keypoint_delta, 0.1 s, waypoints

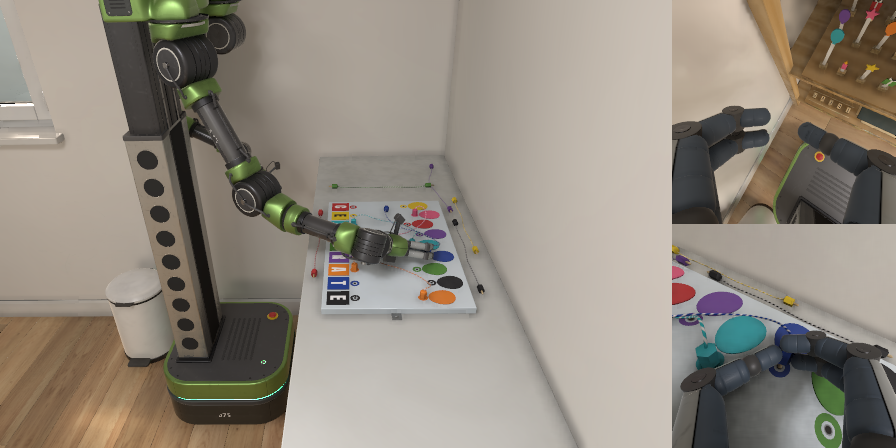R 235 728 1125, 89 34 30, 41 -31 -86, 3, tips 0 -10 130, 12 5 128, -12 13 132. L -242 846 1735, 46 78 42, 39 25 -89, 25, tips 0 22 129, 12 -20 130, -12 -21 130. Base. Camera 1629, -1 50 87, 100 3 0

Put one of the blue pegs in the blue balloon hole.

R492508496500500497497503505t500502498i500500501m500492495 L500500500503501497499499505t500500500m500500500 B500500500
